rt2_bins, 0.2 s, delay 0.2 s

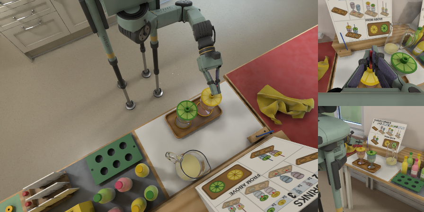R 637 176 237, 90 -18 -40, -20 -98 0, 3. Base. Camera 841 -172 905, -34 15 -93, 44 90 -1

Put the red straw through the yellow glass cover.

0 128 128 128 128 128 128 255 128 128 128
